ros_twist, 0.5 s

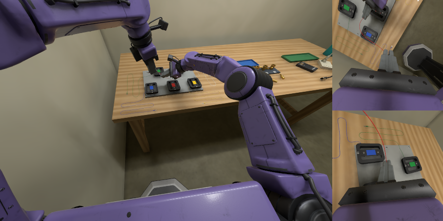R 742 -68 104, 37 70 -61, 88 -6 46, 0. L 550 -5 270, 23 -17 -96, -92 -37 -15, 3. Camera 125 -9 537, 61 -8 -79, -12 -99 0

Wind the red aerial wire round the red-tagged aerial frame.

right_twist: {linear: {x: 0.056, y: 0.023, z: -0.025}, angular: {x: 0.18, y: 0.29, z: -0.62}}
right_gripper: {position: 0.000}
left_twist: {linear: {x: 0.053, y: -0.001, z: -0.031}, angular: {x: -0.07, y: -0.09, z: 0.13}}
left_gripper: {position: 0.000}
